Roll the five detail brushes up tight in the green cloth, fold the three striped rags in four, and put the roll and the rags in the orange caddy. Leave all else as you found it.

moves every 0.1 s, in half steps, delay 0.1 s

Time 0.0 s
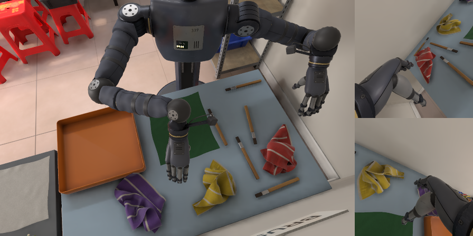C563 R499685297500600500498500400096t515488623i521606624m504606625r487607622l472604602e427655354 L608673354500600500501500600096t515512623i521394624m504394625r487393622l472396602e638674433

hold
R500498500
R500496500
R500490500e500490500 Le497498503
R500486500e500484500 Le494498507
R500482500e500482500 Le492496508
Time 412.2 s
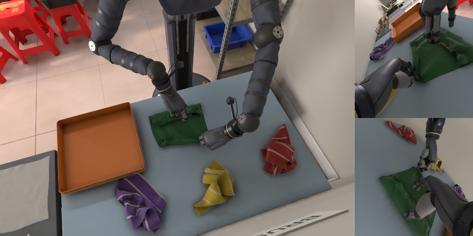C563 R494704360501600501562500422071t515504625i524590625m506590625r490540566l479539560e411664421 L526710328496599512595500530000t519447622i523431625m506445624r490457556l478458550e574635396

R500502510500538500500
R502502511500534500500
R502502509500528502500
R501502506500520502500
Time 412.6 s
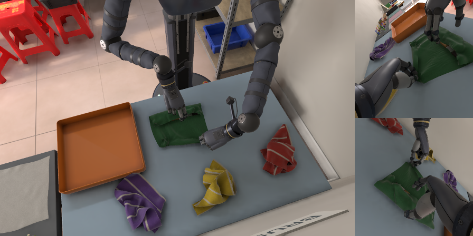C563 R494705362501600501538500408071t515504625i524590625m506590625r490540566l479539560e419669431 L526710328496599512595500530000t519447622i523431625m506445624r490457556l478458550e574635396

R501502504500512500500
hold
hold
hold
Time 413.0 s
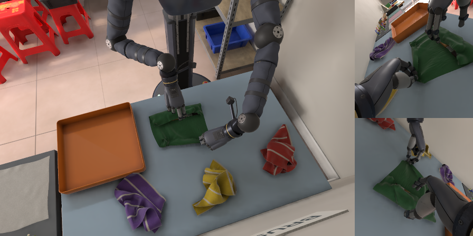C563 R494705363501600500528500404071t515504625i524590625m506590625r490540566l479539560e423671434 L526710328496599512595500530000t519447622i523431625m506445624r490457556l478458550e574635396

R502500500
R506502501
R514504503
R518506504
R519506506500500502500
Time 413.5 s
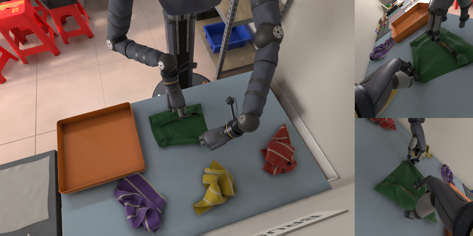C563 R495705363500600500528500404071t515504625i524590625m506590625r490540566l479539560e424672434 L526710328496599512595500530000t519447622i523431625m506445624r490457556l478458550e574635396

R519508506
R513510505
R510510502
R504510501
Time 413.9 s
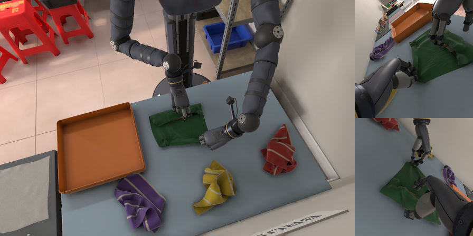C563 R499707364499600500529500404071t515504625i524590625m506590625r490540566l479539560e428673434 L526710328496599512595500530000t519447622i523431625m506445624r490457556l478458550e574635396

R502512500
R500514500
R500512500t500504500i500496500m500496500
R500510502t500511500i500488500m500488500
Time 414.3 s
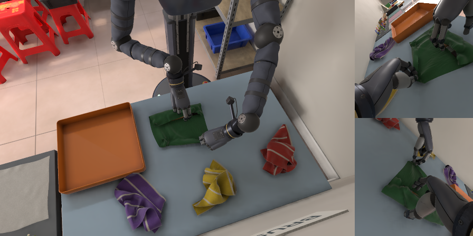C563 R500710364499600500528500404071t515504625i524590625m506590625r490540566l479539560e428673435 L526710328496599512595500530000t519447622i523431625m506445624r490457556l478458550e574635396

R500508502t500511500i500488500m500488500
R500506502t500511500i500489500m500490500
Rt500503500i500499500m500499500
R500500502t501507499i500497499m500496499r500500498l500500498
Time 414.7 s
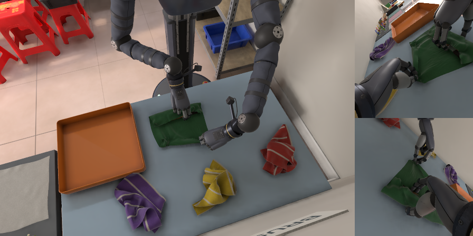C563 R500711365500600500528500404049t515514625i524578625m506578625r490540566l479539560e428673436 L526710328496599512595500530000t519447622i523431625m506445624r490457556l478458550e574635396

R499500504t501511498i499495499m500494498r500500497l501500497
Ri499493500m500493499r500500497
R500500502t500511499i499493500r500500497l501500497
R500500502r500500497
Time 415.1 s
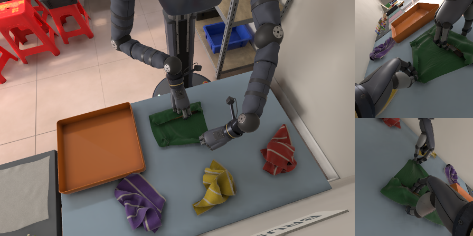C563 R499712365500600500528500404047t515516624i524578625m506578625r490540563l479539557e428673436 L526710328496599512595500530000t519447622i523431625m506445624r490457556l478458550e574636396

R499500504t501512499m500493499r500500497l500500498
Ri500493499r500500497l500500498
R500500502t501513498r500500497l500500498
R500500502l500501498
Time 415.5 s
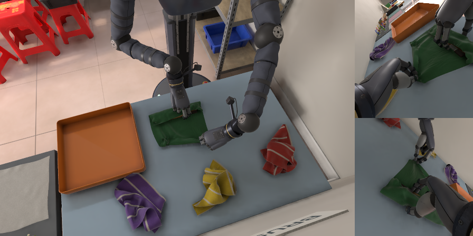C563 R499711366500600500529500404047t515515624i524578626m506577625r490540560l479539554e427673436 L526710328496599512595500530000t519447622i523431625m506445624r490457556l478458550e574635396

R499500504r500501498l500501498
Ri499493499m500493498
Rl500501499
Rr499501499l500501499
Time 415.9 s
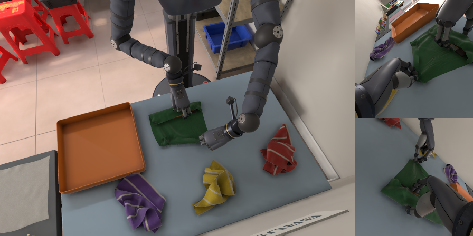C563 R499711366500600500529500404047t515515624i524577626m506577625r491541557l479540552e427673437 L526710328496599512595500530000t519447622i523431625m506445624r490457556l478458550e574636396

Rm500493499l500501499
Rr499501499l500501499
R500500502r500502499
hold
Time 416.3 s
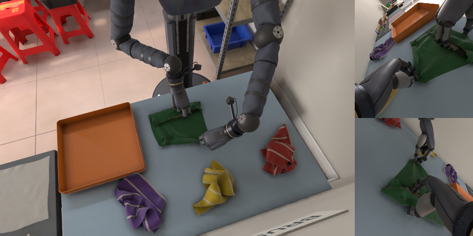C563 R499711366500600500529500404047t515515624i524577625m507577625r490542556l478542551e427673437 L526710328496599512595500530000t519447622i523431625m506445624r490457556l478458550e574635396

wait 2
R500500500t501511499i499494500m500494499
R500500498502500500500t501513498i499494499m500493498
R500498498506500501500i499493499
R501498496510500502500
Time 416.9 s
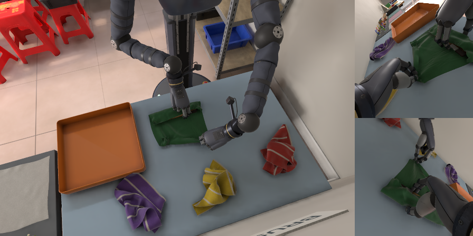C563 R499711366499600501529501404047t515515624i524577626m507577625r490543556l478542551e427673437 L526710328496599512595500530000t519447622i523431625m506445624r490457556l478458550e574635396

R503498497510500502500
R503498497509500504500
R501498496511500505500
R501498496512500503500
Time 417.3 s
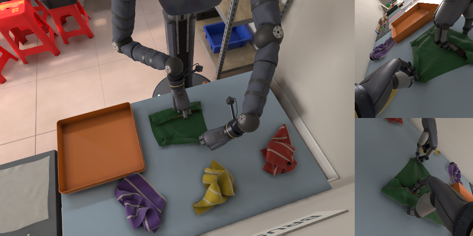C563 R499711366497600509529509405047t515515624i524577625m507576625r490543556l478542551e430674433 L526710328496599512595500530000t519447622i523431625m506445624r490457556l478458550e574635396

R501498496512500503500
R501498496509500504500
R503500497509500504500
R503500497512502503500
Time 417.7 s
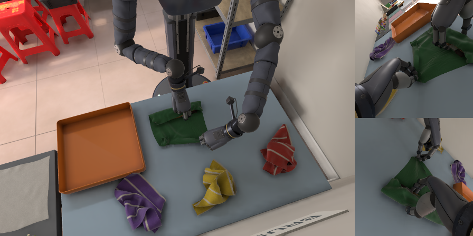C563 R500710365494598516528517406047t515515624i524577625m507576625r490543556l478542551e432674429 L526710328496599512595500530000t519447622i523431625m506445624r490457556l478458550e574635396

R501500496512502503500
R501500496510500502500
R501500496510500502500
R501500496511500505500
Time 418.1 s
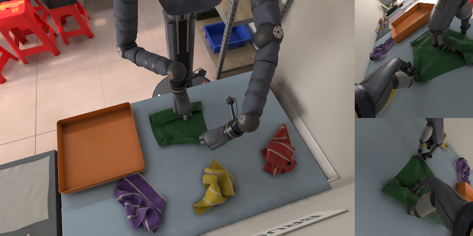C563 R500710364493597524527525407046t515515624i523576625m507576625r490543556l478542551e435675426 L526710328496599512595500530000t519447622i523431625m506445624r490457556l478458550e574635396

R500500498509500504500
R500502498508500502500
hold
R500502500502500500500
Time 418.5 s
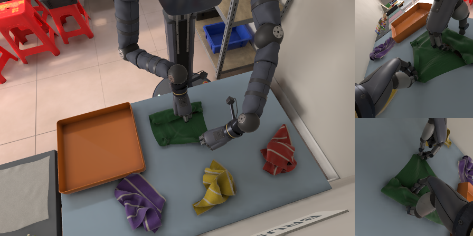C563 R500710364491595530527532409044t515516624i523576625m507576625r490543556l478542551e438675422 L526710328496599512595500530000t519447622i523431625m506445624r490457556l478458550e574635396

hold
hold
Rt501508500i500496500m500496500l500500501
Rr500499502l501499502
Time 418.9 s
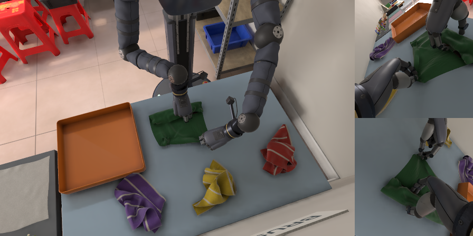C563 R500710364491595531527532409044t515517624i523576625m507575625r490543556l478542551e438675422 L526710328496599512595500530000t519447622i523431625m506445624r490457556l478458550e574636396

hold
Rt501510499i500495499m499495499r500499502l501499502
Rt501511498m499494499
Rt501513498i499494499l500500499
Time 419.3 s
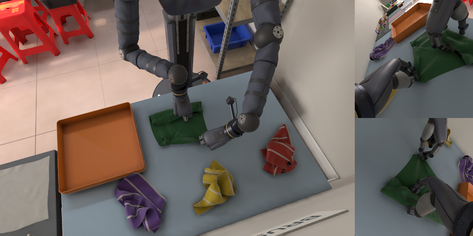C563 R500710364491595531527532409044t515516625i524575625m506575625r490542558l479541553e438675422 L526710328496599512595500530000t519447622i523431625m506445624r490457556l478458550e574636396

Rt501514498m500494499r500501498l500501499
hold
Rt501509499i500496500m500496499
Rr500500501l500500501
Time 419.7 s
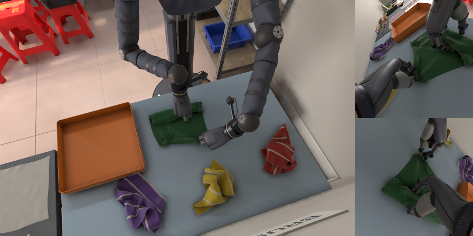C563 R500709364491595531527532409044t515516624i523575625m506575625r490543557l478542552e438675422 L526710328496599512595500530000t519447622i523431625m506445624r490457556l478458550e574635396

Rr500499502l500499501
hold
Rt501510499m500495499
Rt501511499i499495499
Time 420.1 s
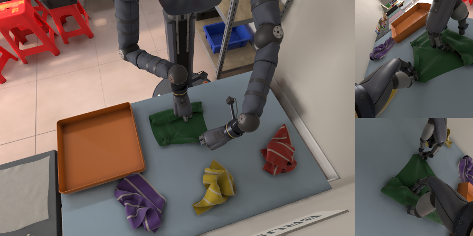C563 R500710364491595531527532409044t515516624i524576626m506575625r490542559l478541553e438675422 L526710328496599512595500530000t519447622i523431625m506445624r490457556l478458550e574636396

Rt501512499i499494499m500494499r499501499
Rt501513498r499501498l501501499
Ri500494499
Rt501511498i500495499m500495499l500501499
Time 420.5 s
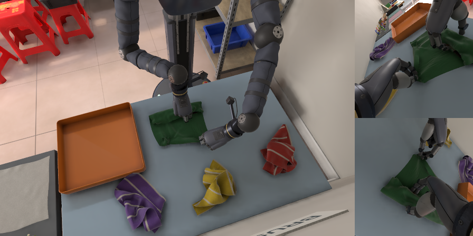C563 R500709364491595531527532409044t515516624i523575625m506575625r490543557l478541552e438675422 L526710328496599512595500530000t519447622i523431625m506445624r490457556l478458550e574635396

Rt501509499i500496499m500496499
Rr500499501l500499501
Rr500499502l501499502
hold
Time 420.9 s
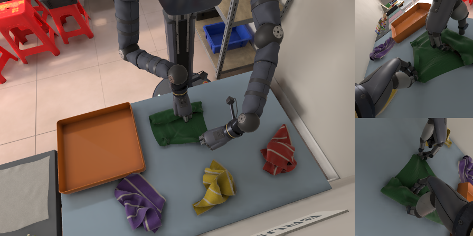C563 R500709364491595531527532409044t515516624i524575625m506575625r490542557l478541552e438675422 L526710328496599512595500530000t519447622i523431625m506445624r490457556l478458550e574636396

Rt501509499
Rr500500501
hold
hold
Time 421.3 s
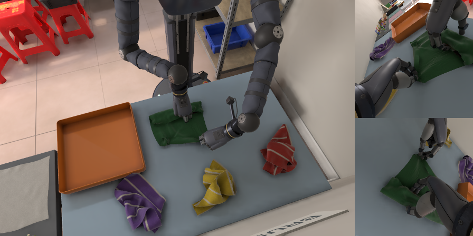C563 R500710364491595531527532409044t515516624i524575625m506575625r490542559l478541554e438675422 L526710328496599512595500530000t519447622i523431625m506445624r490457556l478458550e574636396

hold
hold
hold
hold
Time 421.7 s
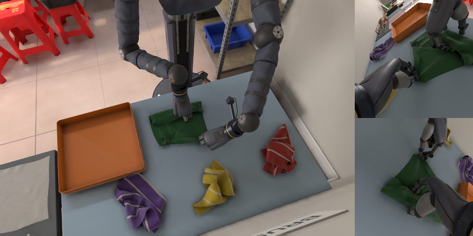C563 R500710364491595531527532409044t515516624i524575625m506575625r490542560l478541554e438675422 L526710328496599512595500530000t519447622i523431625m506445624r490457556l478458550e574635396

hold
hold
hold
hold
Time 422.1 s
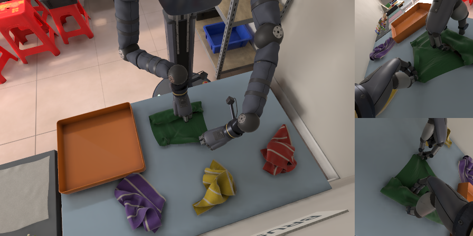C563 R500710364491595531527532409044t515516624i524575625m506575625r490542560l478541554e438675422 L526710328496599512595500530000t519447622i523431625m506445624r490457556l478458550e574635396

hold
hold
hold
hold
Rr500500501l500499501
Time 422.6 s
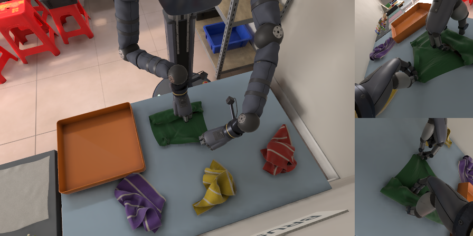C563 R500710364491595531527532409044t515516624i524575625m506575625r490542560l478541554e438675422 L526710328496599512595500530000t519447622i523431625m506445624r490457556l478458550e574636396

R499504504
R501504504498500501500r500499502l501499502
hold
R499504504498500500500
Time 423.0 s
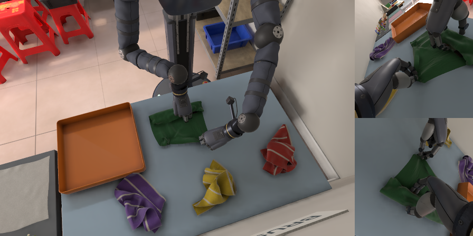C563 R500710364490595530526532409044t515516624i524575625m506575625r490541561l478540555e438675422 L526710328496599512595500530000t519447622i523431625m506445624r490457556l478458550e574636396

R499504504t501511499i500495500m500495499
R499504504498500500500t501512499m500494499r500500499l500501499
R501504504496498499500t501513498i499494499
R501504504496498499500t501515498i499493499m500493499
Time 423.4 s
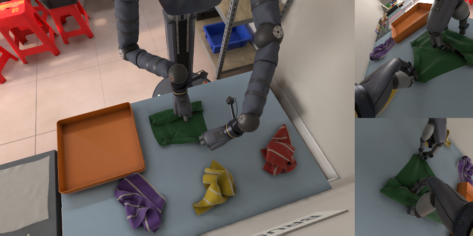C563 R500710364491595529526530408044t515516624i524575625m507575625r490541562l479540556e438675423 L526710328496599512595500530000t519447622i523431625m506445624r490457556l478458550e574635396

R499504504494500499500t501516498r500501499l500500499
R497506503494500499500
R497508503492500498500t501509499i500496500m499496499
R499508504492500498500l501500500
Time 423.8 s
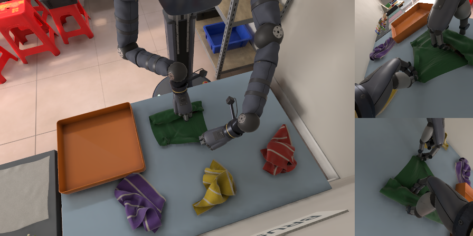C563 R500709364492597525527526407043t514517624i524575625m507575625r490542560l478540554e436675424 L526710328496599512595500530000t519447622i523431625m506445624r490457556l478458550e574635396

R499508504493500496500r500499501l501500501
R499506504493500496500t501512499m500494499
R499504504492500498500t501513499i499494499
R500504502492500498500t501515498i499493499m500493499
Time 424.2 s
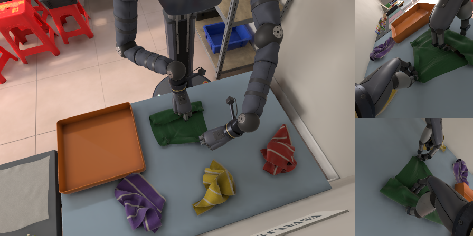C563 R500710364494598519528520406046t515514625i524576626m506576625r490541561l479540555e434675427 L526710328496599512595500530000t519447622i523431625m506445624r490457556l478458550e574636396

R500504500492500498500t501516498r500501499l500500499
R500504502494500499500t501518497i500492499m500492498
R500504502496500499500t501519497m500491498r500501498
Rt501520497i499491499
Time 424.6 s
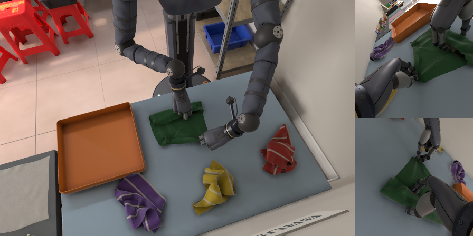C563 R500711364495599514528515405046t515514625i524575626m506576626r490541560l479540555e433674429 L526710328496599512595500530000t519447622i523431625m506445624r490457556l478458550e574635396

Rt502521496i499491498m500490497l500501499
Rt502523496i499490498r500500499
Rt502524496i499489498m499489497l500501499
Rt502524495r500500499
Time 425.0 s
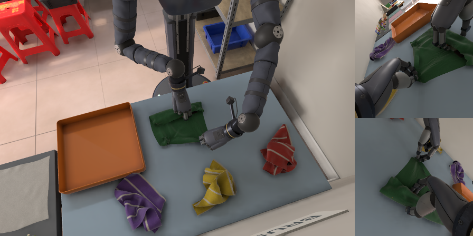C563 R500711365495599514528515405045t515515625i524575625m507575625r490542559l478541554e433674430 L526710328496599512595500530000t519447622i523431625m506445624r490457556l478458550e574635396

R500506502500500500500t501520495i499490498m499490497r500501498l501500499
Rt502521495i499490498m500489497
Rt502522495i499489498l500500499
R498508501t503524494i499489498m500488497
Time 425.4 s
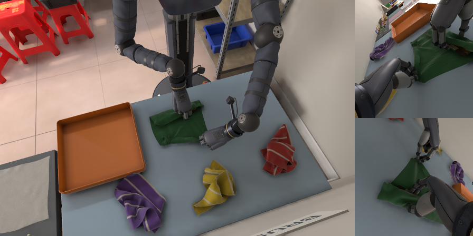C563 R500710364495599514528514405036t514521624i524572625m506573624r490543557l479541552e433674429 L526710328496599512595500530000t519447622i523431625m506445624r490457556l478458550e574635396

Ri499489498m499488497r499500499l500501499
hold
hold
Rt504526493i499489497m500487496r500501499
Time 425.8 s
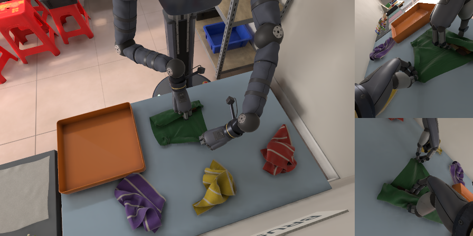C563 R500710364495599514528514405035t513521624i524570625m506572625r490543557l478542551e433674429 L526710328496599512595500530000t519447622i523431625m506445624r490457556l478458550e574636396

hold
hold
Rt504524494i498490498m499488497
hold
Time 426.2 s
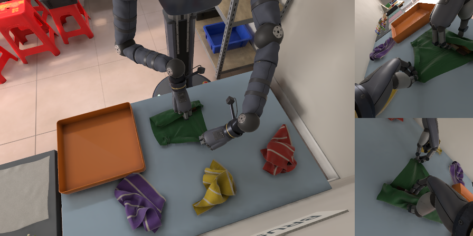C563 R500710364495599513528514405034t513521624i524569625m507571624r490543556l478542551e433674429 L526710328496599512595500530000t519447622i523431625m506445624r490457556l478458550e574636396

Rt504523494i499491498m499489497
Rt504521495i499491498m499489497
Rt504520496i499492499m499490498
Rt503519496
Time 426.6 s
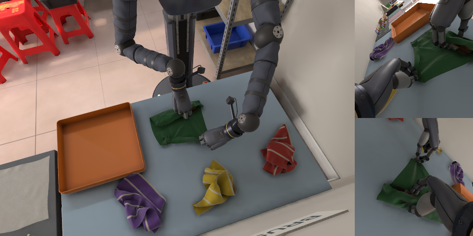C563 R500710364495599513528514405035t513521624i524569625m506571625r490543556l478542551e433674429 L526710328496599512595500530000t519447622i523431625m506445624r490457556l478458550e574636396

Rm500491498
Rt503517497i499493499
Rt503515497i500494498m500492498
Rt503513498i500495499m500493499
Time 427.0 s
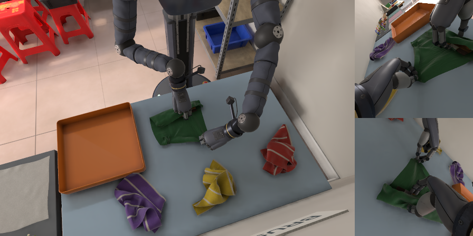C563 R500710364495599513528514405035t513520624i523569626m507571625r490543556l478542551e433674429 L526710328496599512595500530000t519447622i523431625m506445624r490457556l478458550e574636396

Rt503512498
Rt503513498
Rm499493498
Rt502513498
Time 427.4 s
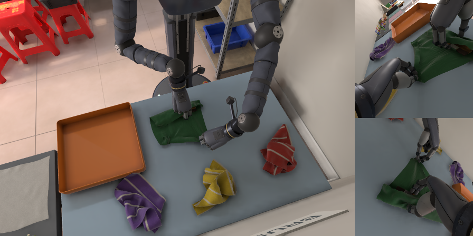C563 R500710364495599514528515405036t513520624i524570626m507571626r490543556l478542551e433674429 L526710328496599512595500530000t519447622i523431625m506445624r490457556l478458550e574636396

Rt502512498m499494498
Ri499496499
Rt502513498
Rt502514498i499495499m500493498
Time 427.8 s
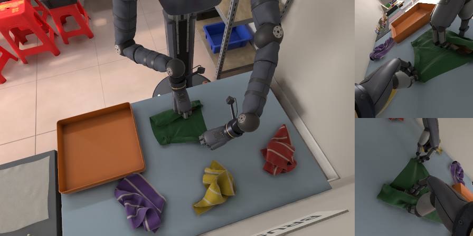C563 R500710364495599514528515405036t514519624i524569626m506571625r490543556l478542551e433674429 L526710328496599512595500530000t519447622i523431625m506445624r490457556l478458550e574636396

Rt502516497i499494499m500492498
R500500500500500500500t502517497
hold
hold
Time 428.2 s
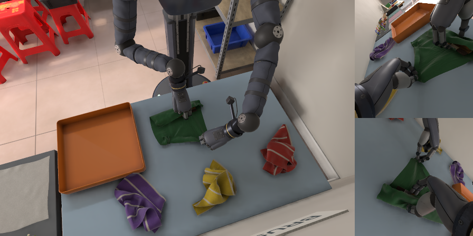C563 R500710364495599514528515405035t514520624i524569626m507571626r490543556l478542551e433674429 L526710328496599512595500530000t519447622i523431625m506445624r490457556l478458550e574636396

hold
hold
Rt502508499i500497499m500495499r500499501
Ri500497499r500499502l501499502
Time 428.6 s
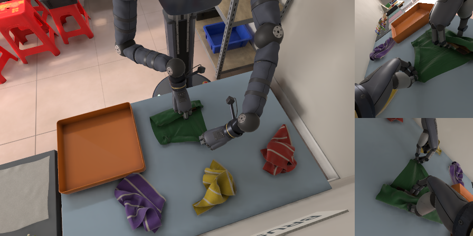C563 R500709364495599514528514405031t513523624i523568625m507570625r490543556l478542551e433674429 L526710328496599512595500530000t520447622i523431625m506445624r490457556l478458550e574635396

hold
R497512503i500498500r500500502l501499502
R497516505t501501500i500503501m499502500r500498503l501499502
R497518505498500500500t501493500i500510500m500509500r500499503l500499503
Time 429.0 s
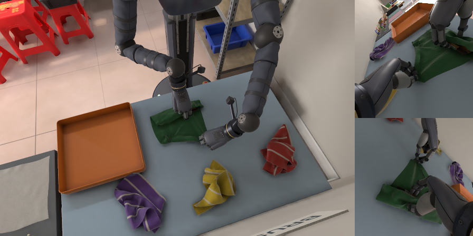C563 R500709364495599514528515405031t514522624i524568625m507570625r490542558l479541553e433674429 L526710328496599512595500530000t520447622i523431625m506445624r490457556l478458550e574636396

Rt501490500i500512500m500511500r500497504l500499504
Rt501488500i500511499m500511499r500498504
R500504502499500498500t501489500i500506500m500506500l500500503
R500500502t501495500r500500502
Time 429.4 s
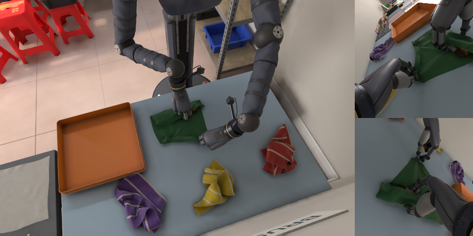C563 R500711365495599513528514405051t515514625i524580625m507581625r490539563l478540557e432674430 L526710328496599512595500530000t520447622i523431625m506445624r490457556l478458550e574636396

R498498500498500500500t500499500
R498498500498500500500t500502500r500501501
R500494500496500499500m500499500r500501501l501499501
R500490500496498499500i500499500r500501501
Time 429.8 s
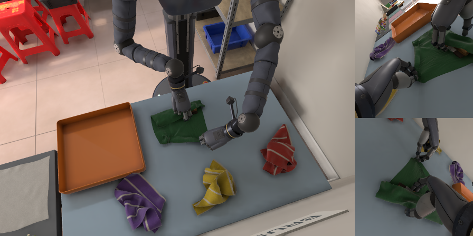C563 R500711365496599512528513405058t515510624i524583626m507583626r490539565l478540559e432674431 L526710328496599512595500530000t520447622i523431625m506445624r490457556l478458550e574635396

R498484500497496497500
R497480497497496497500
R497478497494496499500
R499478498494494499500
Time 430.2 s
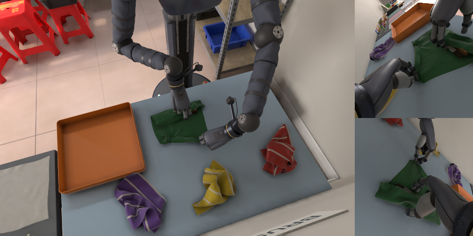C563 R499708364497600509530510405056t515511624i524582626m506583626r490540566l479539560e430674431 L526710328496599512595500530000t520447622i523431625m506445624r490457556l478458550e574635396

R497480497497494497500
R494480490497490497500
R490484483497482497500
R483488478496476499500
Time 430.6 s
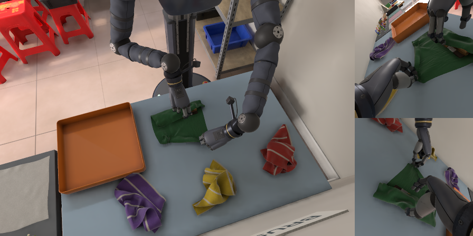C563 R499703363499600506536506407056t515511624i524582626m506583626r490540566l479539560e427673429 L526710328496599512595500530000t520447622i523431625m506445624r490457556l478458550e574635396

R478492470498472500500
R477496466499468498500
R477496466499466498500
R477494468499466498500
